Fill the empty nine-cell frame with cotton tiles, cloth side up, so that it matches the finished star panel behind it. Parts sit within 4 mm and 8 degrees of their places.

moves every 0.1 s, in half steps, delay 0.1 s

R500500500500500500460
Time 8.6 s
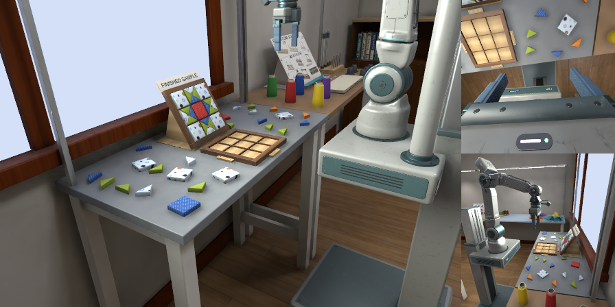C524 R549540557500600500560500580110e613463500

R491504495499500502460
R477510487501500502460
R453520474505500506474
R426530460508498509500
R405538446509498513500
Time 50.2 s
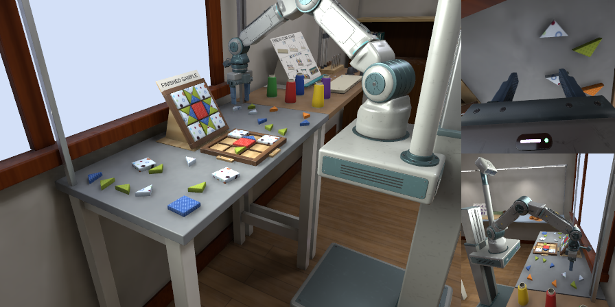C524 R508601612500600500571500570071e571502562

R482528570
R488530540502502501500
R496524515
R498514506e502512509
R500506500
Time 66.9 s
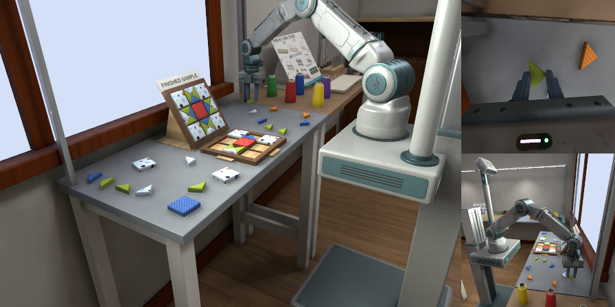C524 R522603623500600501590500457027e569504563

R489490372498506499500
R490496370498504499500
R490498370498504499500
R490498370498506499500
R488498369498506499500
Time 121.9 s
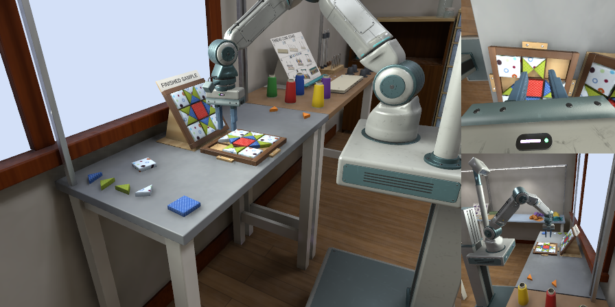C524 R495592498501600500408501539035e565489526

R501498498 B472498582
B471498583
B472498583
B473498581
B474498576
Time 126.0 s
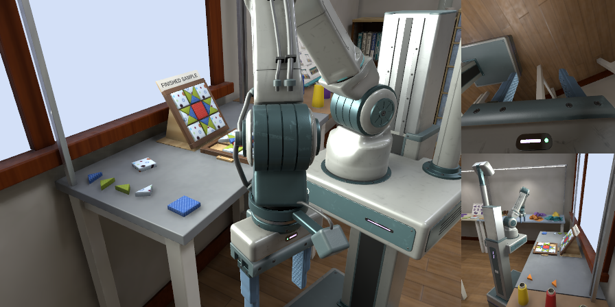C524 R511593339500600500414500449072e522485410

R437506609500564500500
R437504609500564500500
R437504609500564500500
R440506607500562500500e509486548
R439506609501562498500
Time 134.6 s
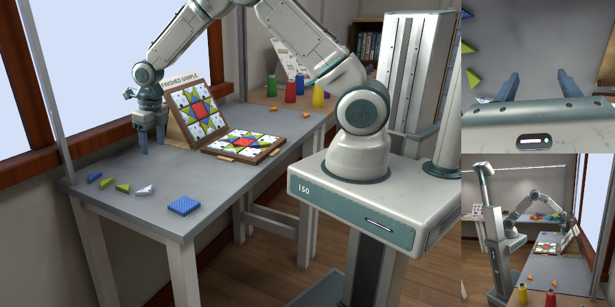C524 R435600487490599505543500590067e511493464

R386500442502492509500
R388504442502492507500
R400508448502492507500
R417514457502494507500
R443518473503496505500
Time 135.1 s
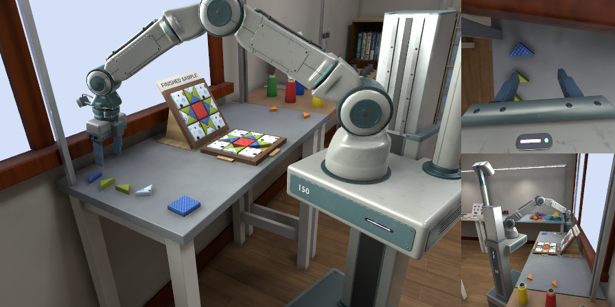C524 R407601472484598506536500593067e496508457

R467522484
R487518494
R496512499499500502500
R499506502
hold
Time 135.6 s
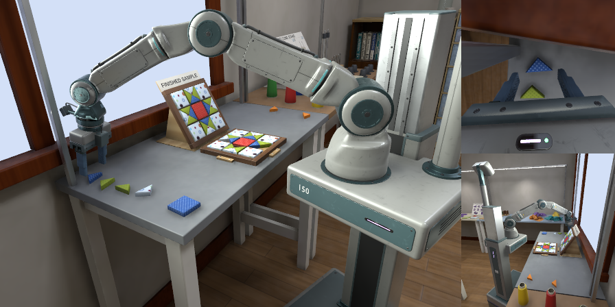C524 R398605468482598507534500594067e491517454

hold
hold
R500506500
R500514500
R500518500
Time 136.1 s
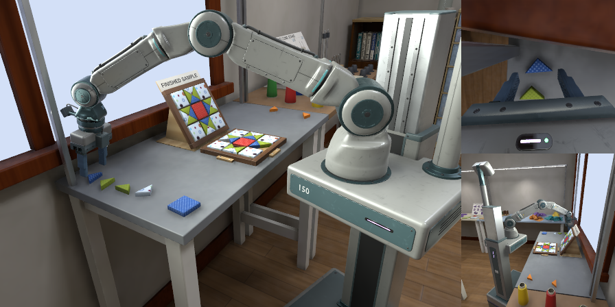C524 R398607468481598507534500594067e491517454

R500516500
R500518500
R502520501
R502518501
R500512500
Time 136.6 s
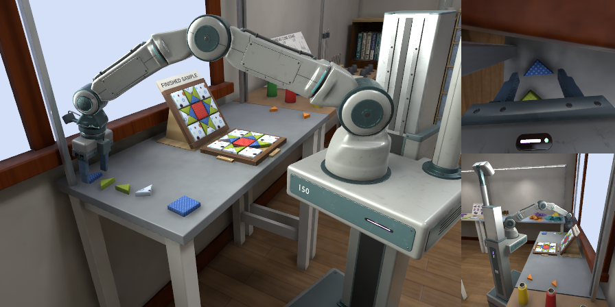C524 R398611468481598507534500594067e489519454

hold
hold
R500500500
R500500500500500500482
hold
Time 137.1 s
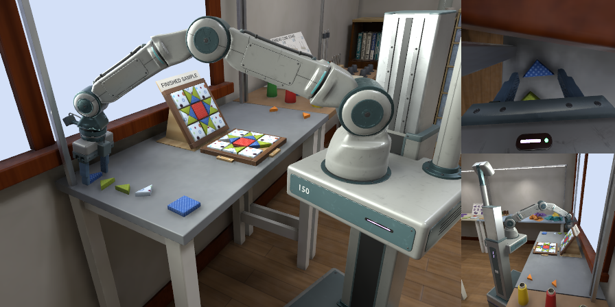C524 R398613468481598507534500594065e489520454

hold
hold
R507500504
R519498514e514480517
R535496529
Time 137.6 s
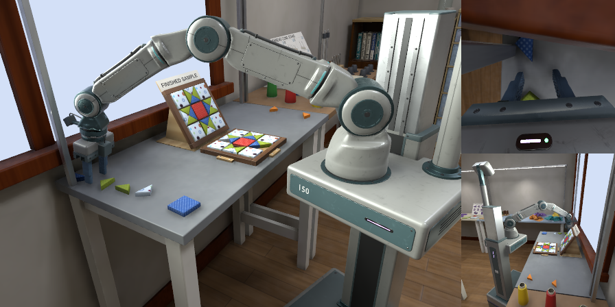C524 R399613469481598507534500594049e489520454

R548496541
R558498546
R561498547
R561498549
R561500549
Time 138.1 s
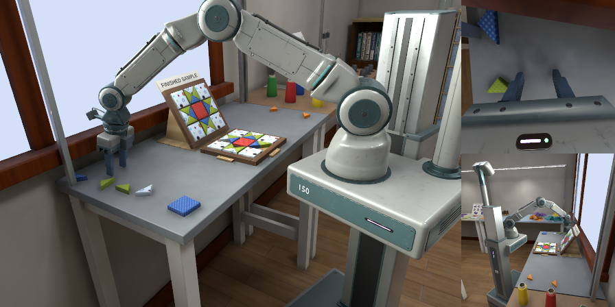C524 R412612479481598507534500594049e496510461

R554502543
R542502533500500500500
R527500522
R515500513
R508500507500500500515
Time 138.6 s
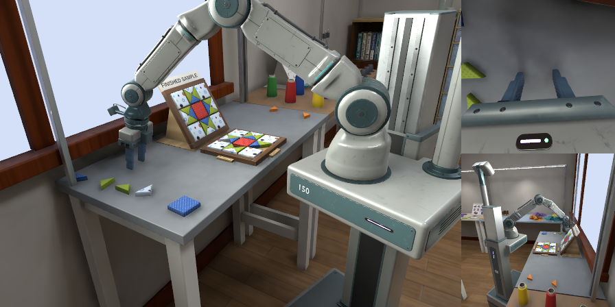C524 R423612488481598507534500594049e503503467

hold
hold
hold
hold
hold
hold
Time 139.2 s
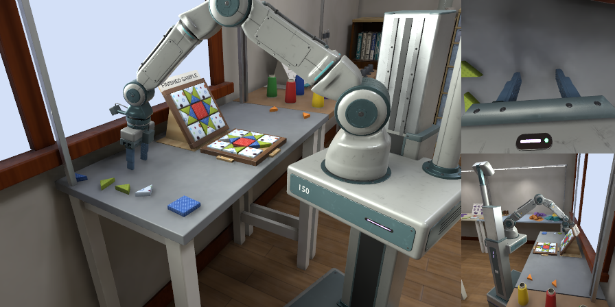C524 R424613488481598507534500594064e503502467

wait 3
R501484498
R500464492501502498500
R500446463500506494500
R502442430497514489479
R503456395494520486500
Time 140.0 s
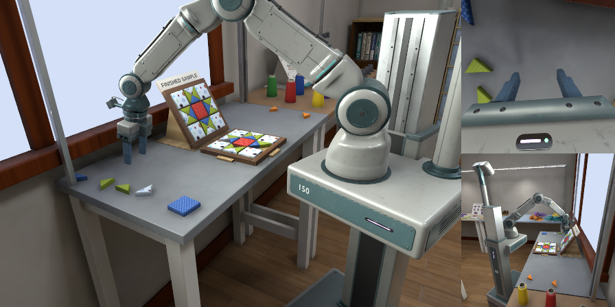C524 R424605484483598507537500593064e505499465

R505478374490524483500
R505502374491524481500
R504514393492520483500
R505522426493514490500e482518476
R502524457495508494500e486516492
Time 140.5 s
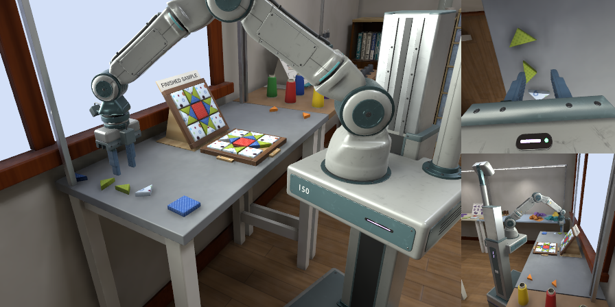C524 R425602455498600502554500584043e502499449

R503522482
R500514494
R500506500500500500500
hold
hold
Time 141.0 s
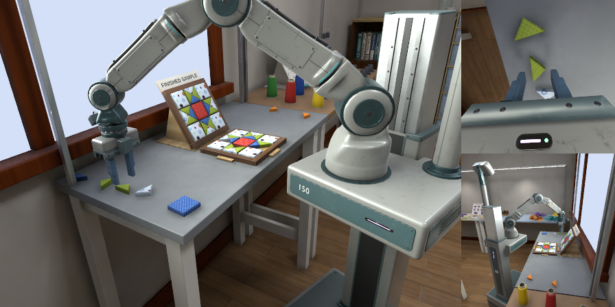C524 R425606451500600500556500583043e499501448

hold
R501510502
R501522502
R502528501
R500524500
R500516500
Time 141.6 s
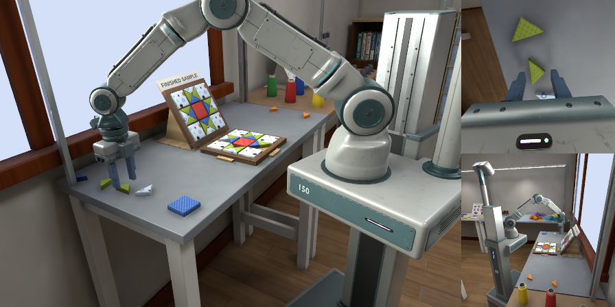C524 R425610452500600500556500583043e498503448

R500508500499500502460
R500504500499502502460
R500500500500502500468
hold
R500496500
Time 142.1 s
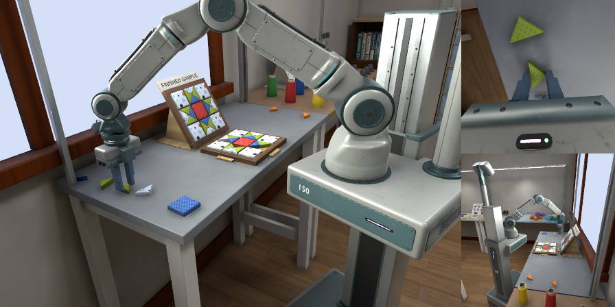C524 R425612452499600500557500582027e498504448

R502484501
R509466505
R534450518
R562444537
R593458554
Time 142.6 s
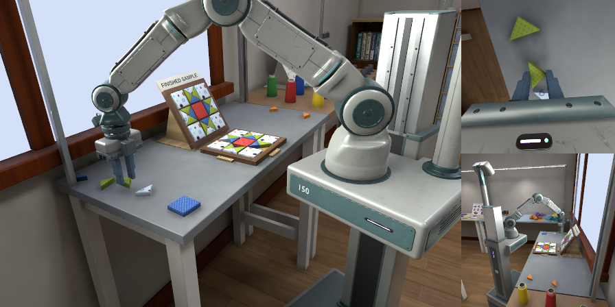C524 R428606453500600500556500583027e501499449

R611476563
R618492567
R620496568501498498500
R620500568
R619500570e570462533
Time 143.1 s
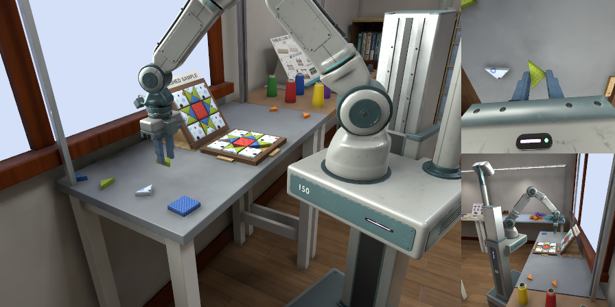C524 R455601469499600500556500583027e519483455

R619500570
R619500570
R618500567
R618500567
R619500570
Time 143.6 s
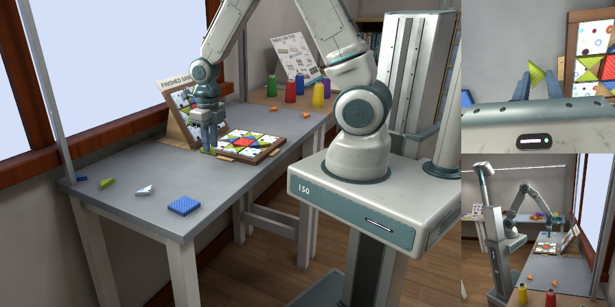C524 R485601486500600500556500583027e536475462

R618500567
R609504563
R595510554
R567516540
R545518525
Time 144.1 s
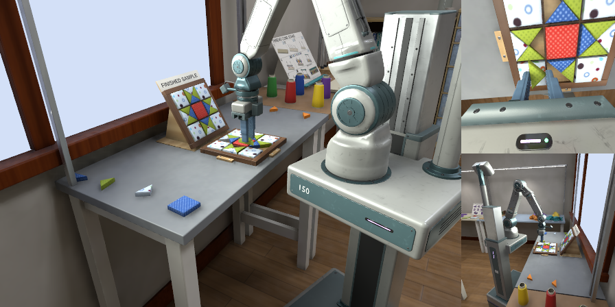C524 R514602502500600500556500583027e549471466

R521516512
R507512504
R500508500
hold
hold
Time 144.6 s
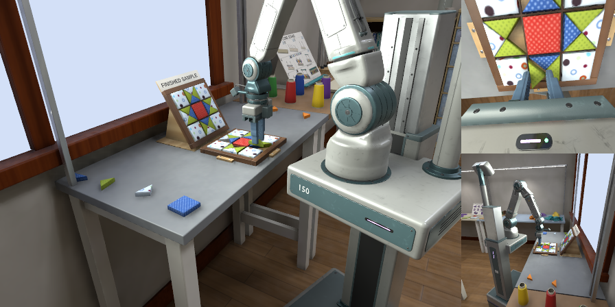C524 R520605505500600500556500583027e549472470

hold
R499502498499498502504
R499508496
R501512496
R501514498
R499512502
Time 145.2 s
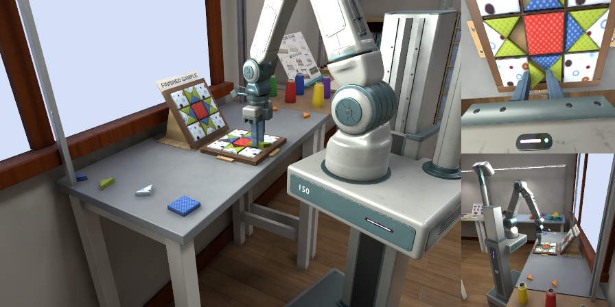C524 R520607505499600500555500584027e549473471

R501508504
R501504504
R501502502500500500510
R500502500500498500508
hold
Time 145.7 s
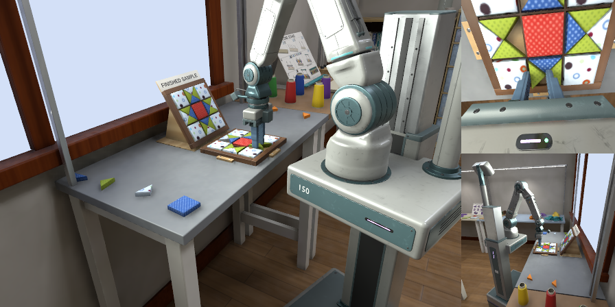C524 R520609505499600500555500584028e548474473

R501500498500500500500
R501498498
R496484499500500500500
R487470496500494500500
R457462483500480500500
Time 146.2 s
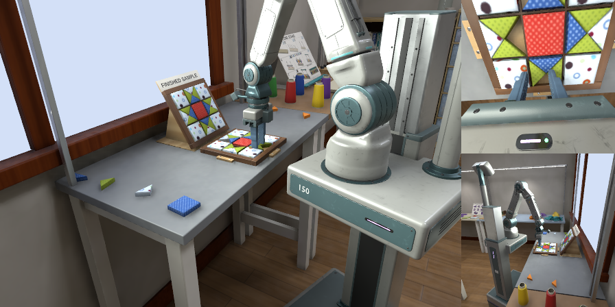C524 R520608505499600500554500584035e548473472

R424464468500466500508
R394476455500454500500
R383488450500446500500e461512499
R378496448500444500500e452520509
R375498449500444500500
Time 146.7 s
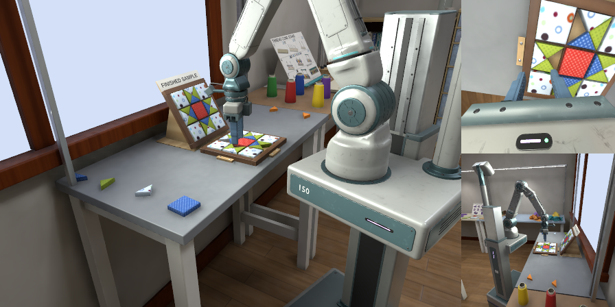C524 R500601497500600500526500597043e544473467

R376500447500444500500
R376502447499444502500
R377500450499446502500
R377500450499446502500
R378500448500444500500
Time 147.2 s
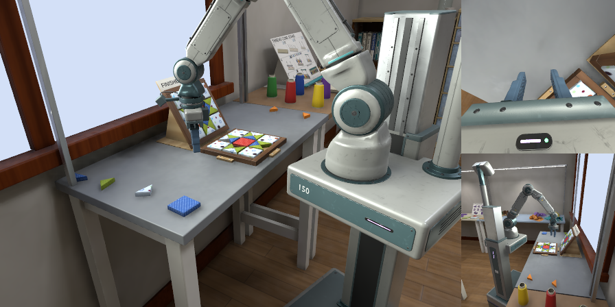C524 R468600484500600500477500597043e529480468

R378500448500444500500
R377500450499444502500
R378500448499446502500
R378502448499446502500
R378502448499446502500
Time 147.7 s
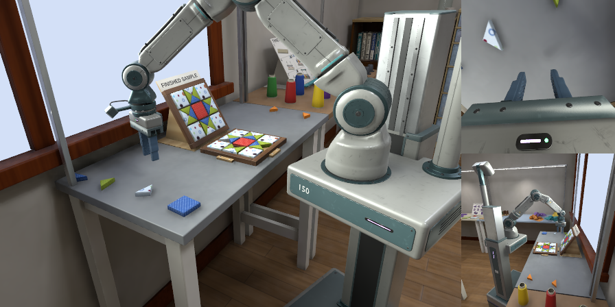C524 R437600471500600500434500575043e510495468

R386508455499448502500
R401512461501456502500
R429520471501468502500
R456524481500480500500
R481522494
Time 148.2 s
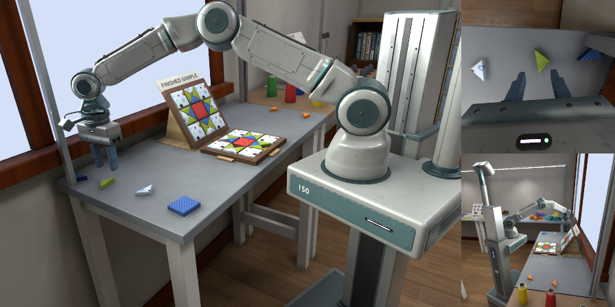C524 R410603460500600500409500542043e493516463

R494514498
R500506500501500502500
hold
hold
hold
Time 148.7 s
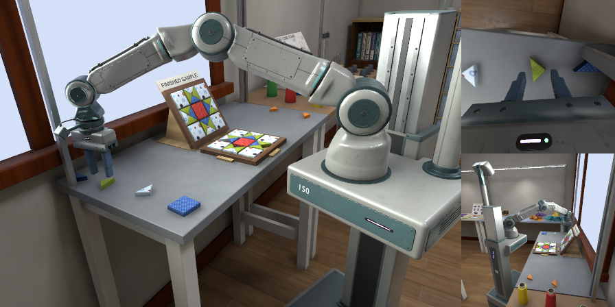C524 R408606459500600500408500538043e491520462

R499510502
R499522502
R500530500e495516509
R500526500
R502518501
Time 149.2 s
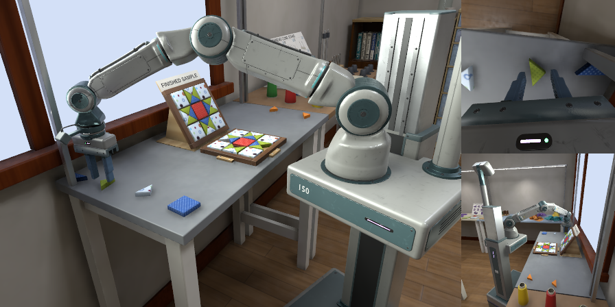C524 R407610460500600500408500538043e490522463

R500508500500500500460
R501502498500500500460
R500500500500500500465
hold
R500498500
R502484501
